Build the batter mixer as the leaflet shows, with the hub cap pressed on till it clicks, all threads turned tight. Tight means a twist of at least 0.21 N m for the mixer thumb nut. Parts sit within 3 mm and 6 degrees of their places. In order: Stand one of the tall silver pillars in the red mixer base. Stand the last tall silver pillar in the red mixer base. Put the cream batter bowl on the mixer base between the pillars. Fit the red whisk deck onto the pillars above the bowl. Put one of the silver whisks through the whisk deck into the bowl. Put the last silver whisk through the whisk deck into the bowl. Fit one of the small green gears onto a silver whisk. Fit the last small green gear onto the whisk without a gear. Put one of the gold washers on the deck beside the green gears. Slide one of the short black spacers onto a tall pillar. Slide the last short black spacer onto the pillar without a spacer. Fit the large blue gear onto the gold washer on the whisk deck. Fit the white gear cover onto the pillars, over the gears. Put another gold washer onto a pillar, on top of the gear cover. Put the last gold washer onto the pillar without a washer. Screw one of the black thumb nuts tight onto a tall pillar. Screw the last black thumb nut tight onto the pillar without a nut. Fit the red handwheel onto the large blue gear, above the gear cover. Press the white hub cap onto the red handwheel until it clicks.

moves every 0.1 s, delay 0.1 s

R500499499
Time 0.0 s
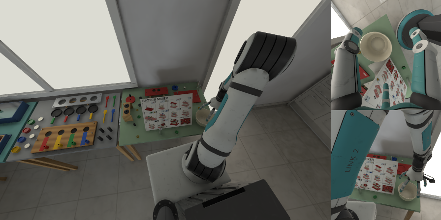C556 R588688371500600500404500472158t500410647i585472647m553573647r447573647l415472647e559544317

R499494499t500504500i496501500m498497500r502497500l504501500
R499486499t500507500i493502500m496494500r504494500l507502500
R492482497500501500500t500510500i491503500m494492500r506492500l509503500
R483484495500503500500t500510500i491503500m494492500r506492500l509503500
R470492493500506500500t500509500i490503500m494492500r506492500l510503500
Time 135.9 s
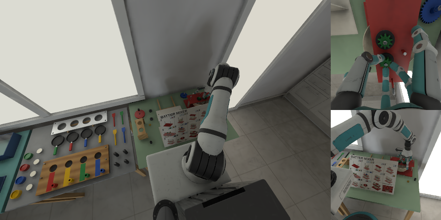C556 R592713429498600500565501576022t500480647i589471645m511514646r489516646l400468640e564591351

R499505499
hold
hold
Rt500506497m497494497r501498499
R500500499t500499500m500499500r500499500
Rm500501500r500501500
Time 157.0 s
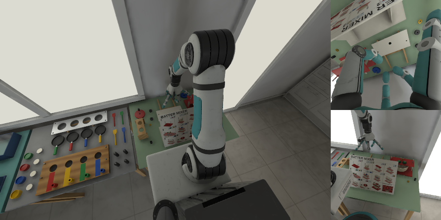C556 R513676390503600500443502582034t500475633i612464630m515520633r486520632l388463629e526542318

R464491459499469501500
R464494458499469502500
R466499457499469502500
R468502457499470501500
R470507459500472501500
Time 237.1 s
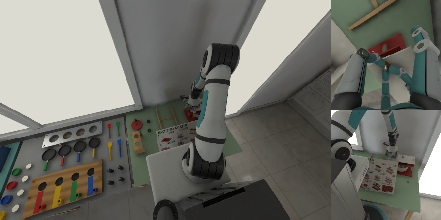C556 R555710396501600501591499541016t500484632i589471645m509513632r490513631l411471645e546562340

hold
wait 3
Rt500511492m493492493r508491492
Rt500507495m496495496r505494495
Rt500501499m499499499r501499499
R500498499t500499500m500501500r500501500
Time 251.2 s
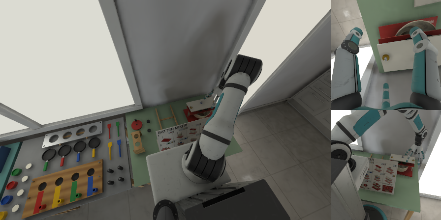C556 R607700409500600500433501574158t500413647i584472646m552572647r448572647l416473647e570571339

R482483493501499500500t500510500i491503500m494492500r506492500l509503500
R470486489500498500500t500508500i490503500m494492500r506492500l510503500
R458492484500497500500t500506500i490503500m494492500r506492500l510503500
R451499482500496500500t500504500i490503500m494491500r506491500l510503500
R449503481500496501500t500504500i489504500m493491500r507491500l511504500
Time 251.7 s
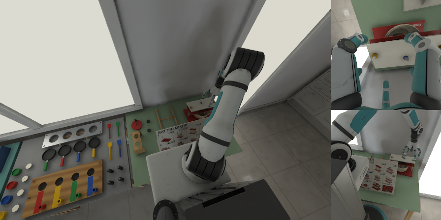C556 R592694404501600500431500572131t500427646i570477647m543559647r457559647l430477647e561561335

R449503481500496501500t500505500i489504500m493491500r507491500l511504500
R449503481500497500500t500507500i489504500m493491500r507491500l511504500
R448503481500497500500t500508500i489504500m493490500r507490500l511503500
R449503481500496501500t500508500i489504500m493490500r507490500l511503500
R449502480500496501500t500508500i489504500m493490500r507490500l511504500
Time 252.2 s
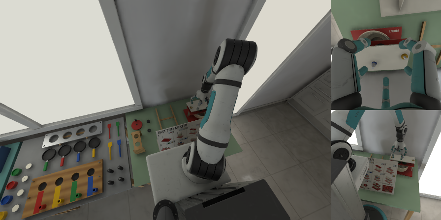C556 R565696395501600500426500567102t500436646i554483647m533546647r467546647l446483647e549553332

R449503481499496500500t500509500i489503500m493490500r507490500l511504500
R449503481499497500500t500509500i488503500m493490500r507490500l511504500
R449503481500497501500t500510500i488503500m493490500r507490500l512504500
R450503481500496501500t500510500i489504500m493490500r507490500l512504500
R450503481500496501500t500511500i490503500m496494500r504494500l510503500
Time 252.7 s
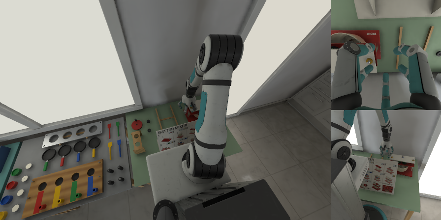C556 R538698385501600500422500562069t500450647i537488647m523531647r477531647l463488647e535550329

R450503482500496501500t500511500i495502500m497496500r503496500l505501500
R450503481500496501500t500511500i496501500m498497500r502497500l503501500
R450504481500497500500t500511500
R450504481500497500500t500505498i490504496m493491496r507491496l511504496
R450506481500496501500t500501500i499500500m499499500r501499500l501500500
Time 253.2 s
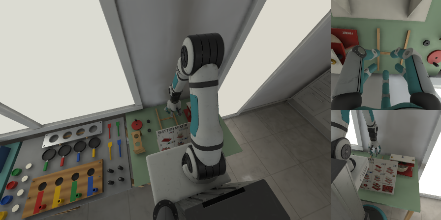C556 R510700376501600500418501557048t500467647i529490647m518525647r482525647l470490647e521549327

R450509481500496501500t500501500
R451511482500496501500t500506499i494502498m497495498r503495498l505502498
R453515483500497501500t500500501i502499501m501502501r499502501l498499501
R456518483500497501500t500499500i501500500m500501500r500501500l499500500
R459523485500497501500t500499501i505499502m503504502r497504502l495498502
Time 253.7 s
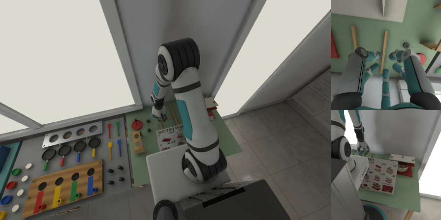C556 R484707367501600500414500551040t500470646i525492646m516521646r484521646l475492646e504554326

R464527486500497501500i503499501
R470532489
R476535491500498501500
R483538493
R489540494
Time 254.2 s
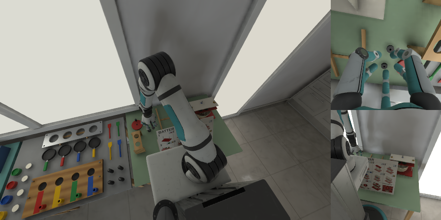C556 R467724361501600500412500547044t500470647i529491647m518524647r482524647l471490647e490569330

R494535497
R498526498
R500514499500499501500
R501505499
R501500500500500500500
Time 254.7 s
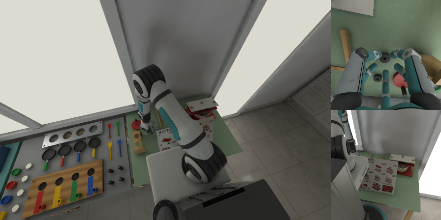C556 R464738359500600500412500547044t500470647i529491647m518524647r482524647l471490647e486579334

hold
hold
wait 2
R502499499
R503499499
R503499500
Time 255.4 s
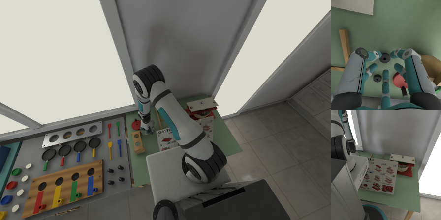C556 R464738360500600500412500547044t500470647i529491647m518524647r482524647l471490647e486579334

hold
hold
hold
R501504499
R501510500
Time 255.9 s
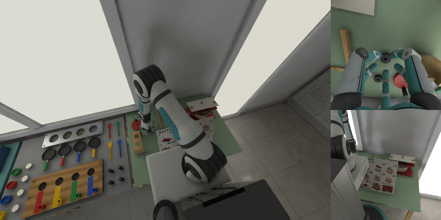C556 R465739360500600500412500547044t500470647i529491647m518524647r482524647l471490647e486580334

R501514500
R501514500
R502509499
R501503499
R501500500
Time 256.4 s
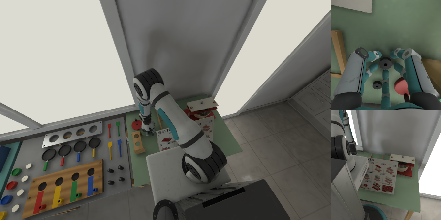C556 R465745360500600500412500547044t500470647i529491647m518524647r482524647l471490647e484585336

hold
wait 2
Rt500503500i496501500m497497500r502497500l504502500
Rt500505500i495502500m497495500r503495500l505502500
Rt500505500i495502500m497495500r503495500l506502500
Rt500505500i495502500m497495500r504495500l506502500
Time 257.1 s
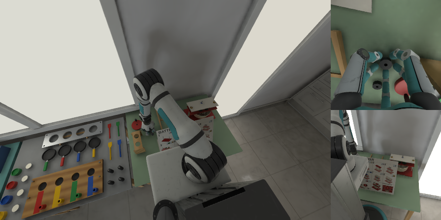C556 R465745360500600500412500547036t500474647i525492647m515521647r485521647l475492647e484585336

Rt500505500i495502500m496495500r504495500l506502500
Rt500505500i495502500m496495500r504495500l506502500
Rt500505500i494502499m498497499r504495499l502500499
Rt500502499i496501498m497496498r503497498l505502498
Rt500506496i490503494m493491494r506492494l511504494
Rt500510494i485505491m490487491r509488491l516505491
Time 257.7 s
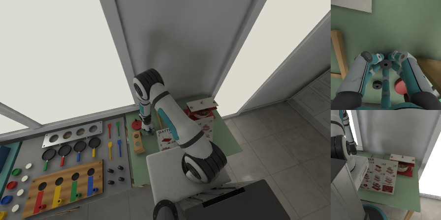C556 R465745360500600500412500547026t500478647i521493647m513517647r488516647l479493647e484585336

R501494499t500511494i484505491m489486490r510487491l517506490
R502486499t500510495m490487491l517505491
R506475501501498500500
R513465504501495500500m490487492
R522462508500491500500
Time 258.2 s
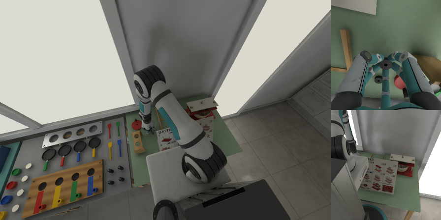C556 R467735361500600501410500544025t500479646i520494646m512516647r488515646l480494647e488576334

R532464512499487500500
R539469515500483500500
R542474516500482500500
R543477516500482500500
R543478516500482500500
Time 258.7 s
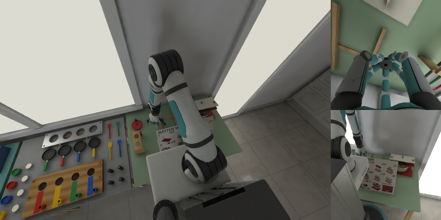C556 R486720368499600500401499516025t500479646i520494646m512516647r488515646l480494647e504563334

R543479515500482499500
R543480516500482499500
R543480516500482499500i484503492
R543479516500482500500
R543479516500481500500
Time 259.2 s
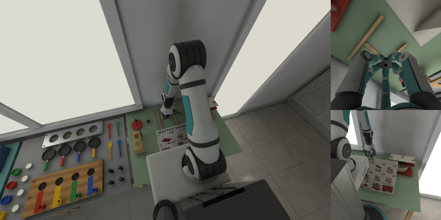C556 R509709377499600500401499483025t500479646i520494646m512516647r488515646l480494647e520555333

R543479516500481499500
R543479516500482499500
R542479516500482499500
R542480515500482499500
R543479516501482500500
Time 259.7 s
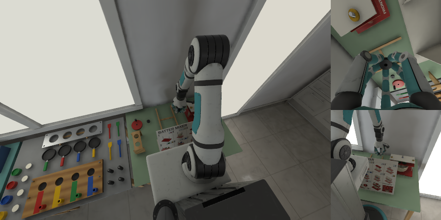C556 R531698386500600500413500451025t500479646i520494646m512516647r488515646l480494647e533550330

R543480516500482500500
R542480516500482499500
R538485514500483499500
R532492512500486500500
R523502508500490500500
